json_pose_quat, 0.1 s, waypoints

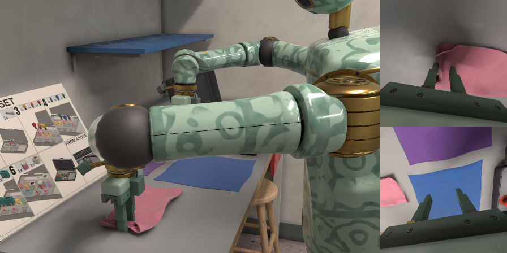R 532 -272 106, 0 8 -100, 0 -100 -8, 56. L 535 120 14, 0 -4 -100, 0 -100 4, 27. Base. Camera 135 863 469, 30 -91 -27, -95 -31 -1
{"right": {"position": [0.532, -0.272, 0.106], "rotation": [0.042, -0.999, 0.001, -0.001], "gripper": 0.056}, "left": {"position": [0.535, 0.120, 0.014], "rotation": [0.022, 1.000, -0.001, -0.001], "gripper": 0.027}, "base": [0.000, 0.000, 0.000]}

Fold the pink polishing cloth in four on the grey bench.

{"right": {"position": [0.532, -0.271, 0.106], "rotation": [0.042, -0.999, 0.007, -0.002]}, "left": {"position": [0.535, 0.117, 0.013], "rotation": [0.024, 1.000, -0.002, -0.003], "gripper": 0.022}}
